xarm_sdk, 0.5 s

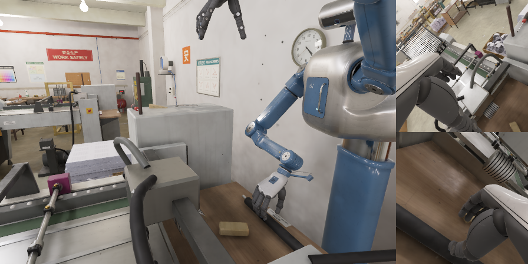R 397 136 1067, 1 1 -100, 92 40 1, 67, tips 21 23 176, 30 111 178, 5 111 178, -18 112 173, -39 114 155. L 652 122 1867, 0 0 -100, -100 0 0, 136, tips 21 16 175, 30 -148 177, 6 -149 178, -18 -150 173, -40 -147 146. Camera 785 1017 1725, -4 -96 -27, -100 4 -1
right.set_servo_cartesian([396.8, 135.9, 1067.2, 179.4, -0.1, 113.6])
right.set_gripper_position(417)
right.move_thumb(21.3, 22.7, 176.5)
right.move_index(29.5, 110.9, 177.8)
right.move_middle(5.5, 110.8, 177.6)
right.move_ring(-17.9, 111.9, 172.7)
right.move_little(-39.0, 114.2, 155.3)
left.set_servo_cartesian([651.5, 122.4, 1866.9, 179.8, 0.0, -90.0])
left.set_gripper_position(850)
left.move_thumb(21.4, 15.6, 175.3)
left.move_index(29.9, -148.5, 177.0)
left.move_middle(5.7, -149.0, 177.9)
left.move_ring(-17.7, -149.9, 172.6)
left.move_little(-39.8, -147.1, 145.8)

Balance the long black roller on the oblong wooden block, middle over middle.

right.set_servo_cartesian([372.3, 122.7, 1049.8, 180.2, 1.0, 109.1])
right.set_gripper_position(416)
right.move_thumb(21.3, 22.4, 176.5)
right.move_index(30.0, 110.9, 177.9)
right.move_middle(5.5, 110.7, 177.6)
right.move_ring(-17.9, 112.5, 172.6)
right.move_little(-39.0, 114.0, 155.3)
left.set_servo_cartesian([652.2, 123.2, 1866.8, 180.0, 0.1, -89.9])
